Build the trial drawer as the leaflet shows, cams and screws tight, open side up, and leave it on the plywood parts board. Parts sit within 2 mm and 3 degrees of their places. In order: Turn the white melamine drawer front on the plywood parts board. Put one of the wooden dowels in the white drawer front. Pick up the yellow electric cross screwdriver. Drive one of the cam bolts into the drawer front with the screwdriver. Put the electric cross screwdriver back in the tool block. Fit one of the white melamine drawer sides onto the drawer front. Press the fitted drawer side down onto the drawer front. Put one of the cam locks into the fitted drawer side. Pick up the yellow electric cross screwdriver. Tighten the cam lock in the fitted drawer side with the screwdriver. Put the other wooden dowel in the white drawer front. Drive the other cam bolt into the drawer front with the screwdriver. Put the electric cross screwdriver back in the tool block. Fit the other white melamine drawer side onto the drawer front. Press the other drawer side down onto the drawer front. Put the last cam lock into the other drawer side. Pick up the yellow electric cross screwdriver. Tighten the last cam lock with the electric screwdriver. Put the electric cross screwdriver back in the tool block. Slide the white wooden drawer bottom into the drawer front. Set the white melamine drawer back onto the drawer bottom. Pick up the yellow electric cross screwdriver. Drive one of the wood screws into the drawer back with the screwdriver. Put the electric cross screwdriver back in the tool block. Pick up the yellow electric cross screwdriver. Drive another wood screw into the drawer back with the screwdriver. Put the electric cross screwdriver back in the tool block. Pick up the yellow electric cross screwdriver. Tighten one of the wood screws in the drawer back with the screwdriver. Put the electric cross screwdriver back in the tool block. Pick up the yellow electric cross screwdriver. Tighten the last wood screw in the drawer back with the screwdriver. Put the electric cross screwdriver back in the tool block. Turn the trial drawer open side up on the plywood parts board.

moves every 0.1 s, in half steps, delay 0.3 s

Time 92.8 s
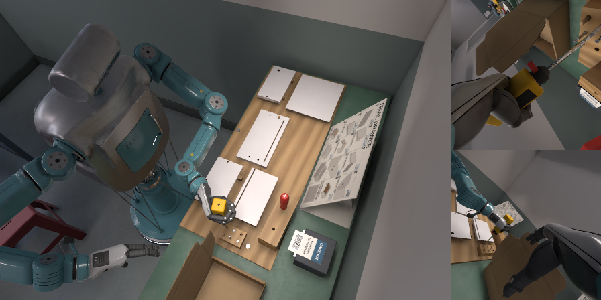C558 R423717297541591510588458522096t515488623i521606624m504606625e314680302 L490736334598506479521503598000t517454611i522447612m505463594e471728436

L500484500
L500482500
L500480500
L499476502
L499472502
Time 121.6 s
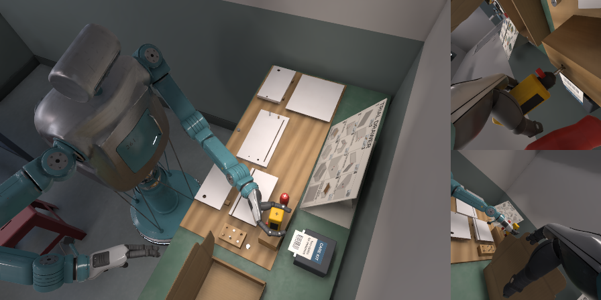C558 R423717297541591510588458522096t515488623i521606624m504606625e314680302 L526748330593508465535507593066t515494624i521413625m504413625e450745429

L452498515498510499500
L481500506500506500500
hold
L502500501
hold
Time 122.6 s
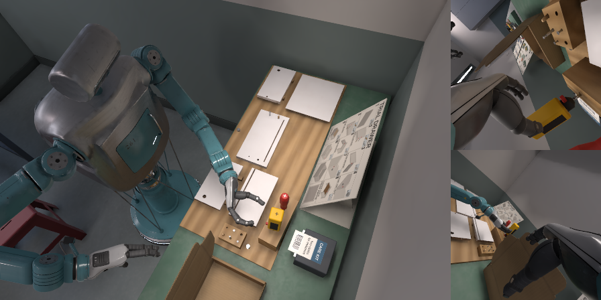C558 R423717297541591510588458522096t515488623i521606624m504606625e314680302 L505747337586507450550507587066t515494624i521413625m504413625e448756446

Lt499530483i500473485m500467485
Lt500518486
Lt501507492
Lt501502497
Lt501500500i500500501m500501501
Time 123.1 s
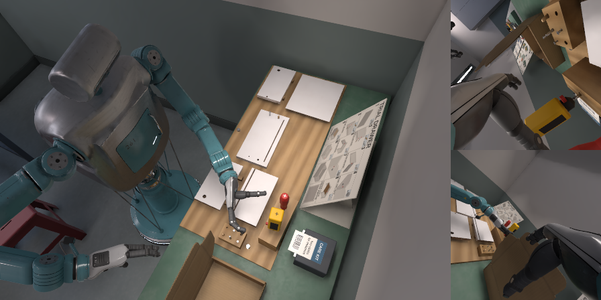C558 R423717297541591510588458522096t515488623i521606624m504606625e314680302 L505747337586507450550507587096t514532611i521375610m504375612e448756446

L509502536509500509500t500496505i500505505m500505505
L519504587521504522500
L524506621530506531500t500496504i500506505m500506504
L525508626533506533500t500496503i500505504m500505503e560478599
L527508625532506535500t500496502e559466596
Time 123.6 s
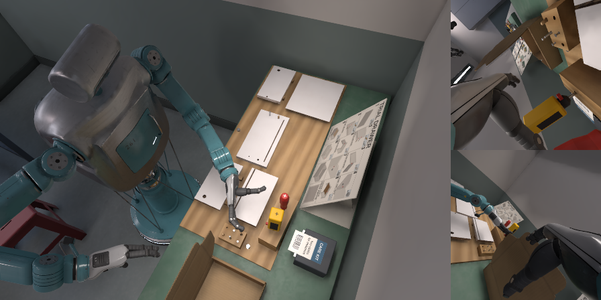C558 R423717297541591510588458522096t515488623i521606624m504606625e314680302 L507747342586514450550505587096t515534609i521373610m504373611e448757448

L528508623532506535500t500497502e554458590
L529506624530506534500i500502501e547452583
L529508624533506533500t500494503i500507503m500503501
L528508623533506533500t500499500i500501500m501500500
L528508623532506535500t500502499i500498499
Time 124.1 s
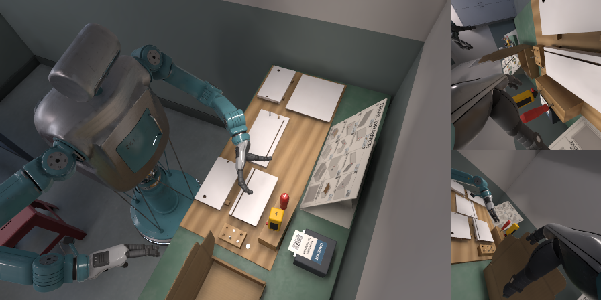C558 R423717297541591510588457522096t515488623i521606624m504606625e314680302 L513751376573551455554496584096t515529613i521379615m504378615e462751473

L529508624532506535500t500502499i500496498m500499500
L531510625532504535500
L530510623526494533500
L528512623519480528500
L525512616508464523500
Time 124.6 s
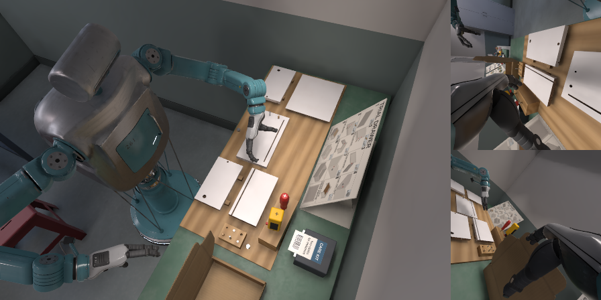C558 R423717297541591510588457522096t515488623i521606624m504606625e314680302 L519754409551581471561491579096t515528614i521379615m504379616e470738490

L522512607500450517500
L520510600496442512500
L519510597495442511500e454492568
L520510596495442511500
L520512596495442511500
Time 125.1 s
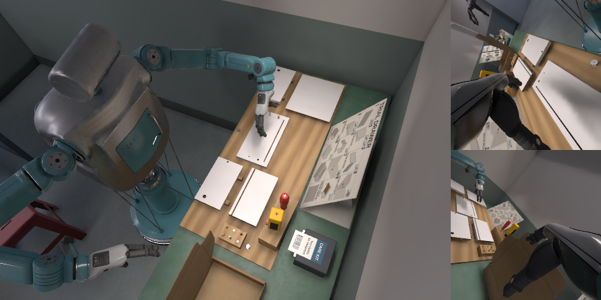C558 R423717297541591510588458522096t515488623i521606624m504606625e314680302 L525758440536593490537495593096t515527614i521379614m504379616e468730506

L522510597495442511500
L522510597495442511500
L522510597495440511500e460488535
L519512597495440511500e463496528
L519512597496442509500
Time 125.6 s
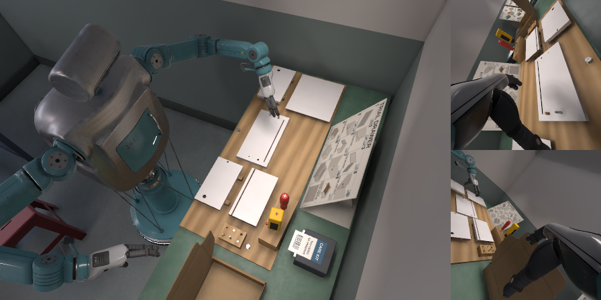C558 R423717297541590510588457522096t515488623i521606624m504606625e314680302 L530761467528596503484502599096t515527614i521379614m504379616e456726522

L522512597496442509500
L523510598495442511500
L521510598495442511500
L518510589496448509500
L515510575497454508500
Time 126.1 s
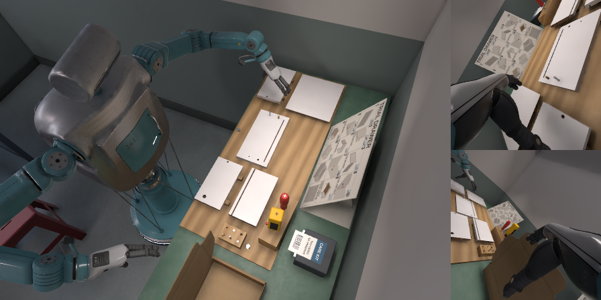C558 R423717297541591510588457522096t515488623i521606624m504606625e314680302 L535764493515598509434503575096t515527614i521379614m504379616e447724530

L511506550498470506500
L505502521
hold
hold
L503534500
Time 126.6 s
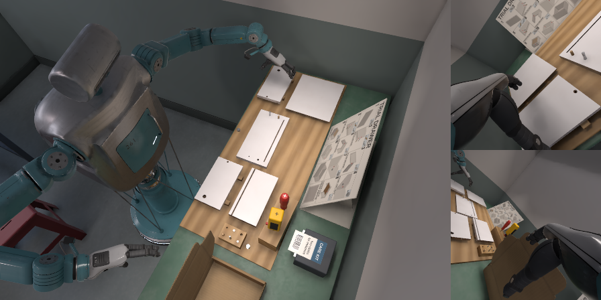C558 R423717297541591510588458522096t515488623i521606624m504606625e314680302 L539766512504600508411500545096t515527614i521379614m504379616e446724531

L504566501
L503574500
L503560500
L500548500
L500536500
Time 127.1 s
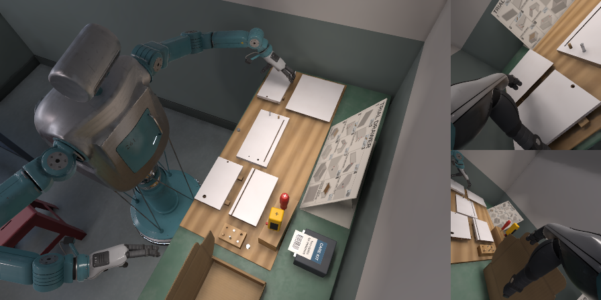C558 R423717297541591510588458522096t515488623i521606624m504606625e314680302 L539775512504600509411499545096t515527614i521379614m504379616e446726529

L500520500
hold
hold
hold
Lt505501502i501509506m500512507
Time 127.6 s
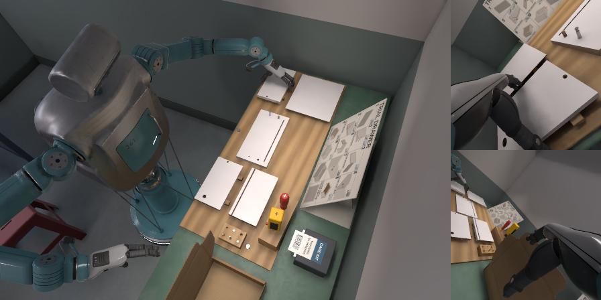C558 R423717297541591510588458522096t515488623i521606624m504606625e314680302 L539784512504600509411500545096t515527614i521379614m504379616e446731526

Lt506491507i501520508m500518506
Lt507481510i501522508m500519506
Lt501476508i500523506m500520504
Lt498472506i499510504m500509503
Lt495470507i499518504m500519503
hold
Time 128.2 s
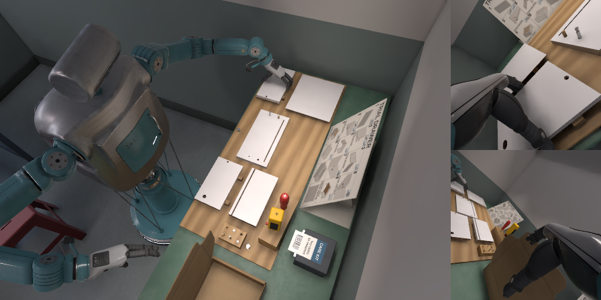C558 R423717297541591510588458522096t515488623i521606624m504606625e314680302 L540784512504599509411500545096t521522619i522394622m504394622e446731526

Lt498474506i500521503m501521501
Lt500473506
Li500519503m501519501
Lm500519501
Lt498472506i499519503
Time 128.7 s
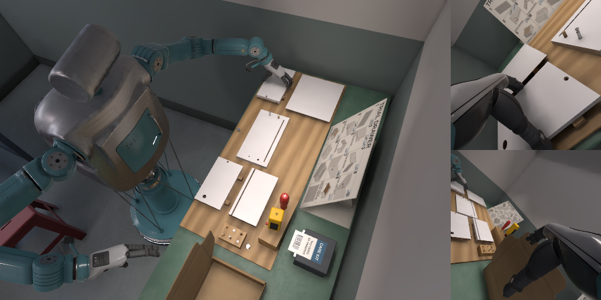C558 R423717297541591510588458522096t515488623i521606624m504606625e314680302 L540784512505599509411500545096t519521620i522395622m504395624e446731526

hold
L499496502
L499478502
L500460500
L501448498
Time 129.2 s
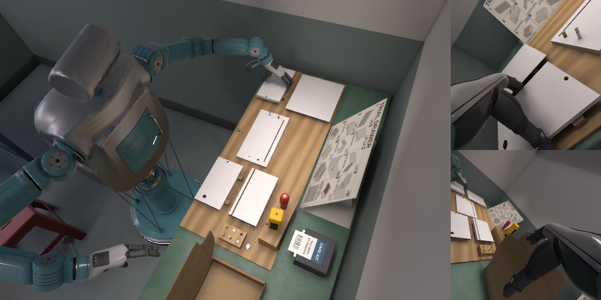C558 R423717297541591510588458522096t515488623i521606624m504606625e314680302 L539784512504599509411500545096t519520620i521395622m503394624e446731526

L501454498
L500476500
hold
L500498500
hold
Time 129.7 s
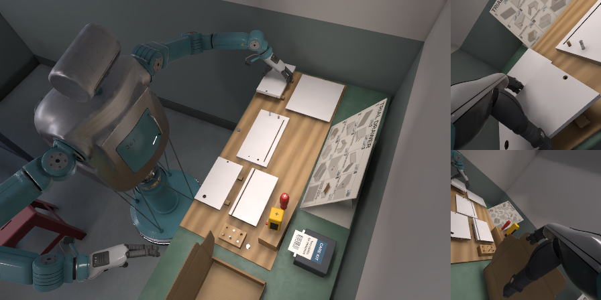C558 R423717297541591510588458522096t515488623i521606624m504606625e314680302 L539775512504599509411500545096t520520620i521394622m503394624e446727529

L501484498496500502500
L500450493485500507500
L499428487473500513500
L501432481464500519500
L500448473460500521500
L500464463459500520500
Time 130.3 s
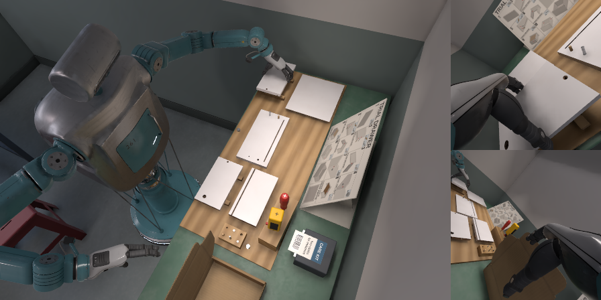C558 R423717297541591510588458522096t515488623i521606624m504606625e314680302 L539770512502600504411500545096t520520620i521394622m503394624e447725529

L497480453459500520500
L495492445458500521500
L496496440459500523500
L495494438460500521500
L494488439459500520500
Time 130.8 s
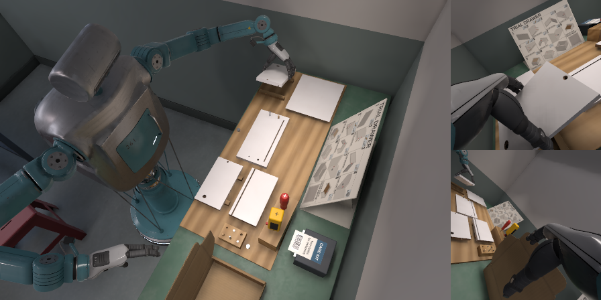C558 R423717297541591510588458522096t515488623i521606624m504606625e314680302 L538758502485594469411500545096t520520620i521394622m503394624e455722526

L494482439459500520500
L494474439459500520500
L495472438458500521500e516524464
L495472442458500521500e515526462
L496478448460500521500e512522467
